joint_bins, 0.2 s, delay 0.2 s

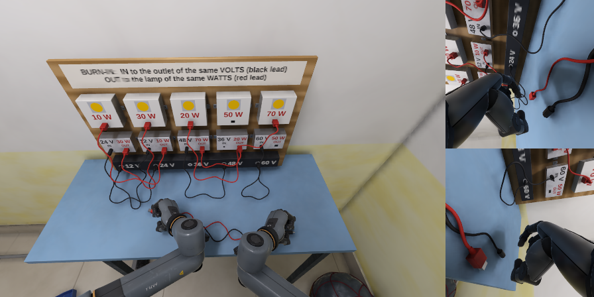R joints -4 24 -54 99 -51 -94 57, 405 -211 59, 2 -71 -71, 97 -16 19, 15, tips 17 25 108, 26 68 109, 6 44 75, -13 40 66. L joints 3 30 -56 98 -41 -96 61, 432 239 59, 0 71 -71, -96 -20 -19, 14, tips 17 -25 108, 26 -68 109, 6 -44 74, -13 -40 66. Torso joints 820. Base. Camera 131 1 726, 70 2 -72, 3 -100 0

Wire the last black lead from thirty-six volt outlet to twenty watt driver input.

128 130 129 128 128 131 128 39 128 128 128 128 128 128 128 128 128 128 128 128 127 125 128 126 127 125 130 39 128 128 128 128 128 128 128 128 128 128 128 128 128 128 128 128
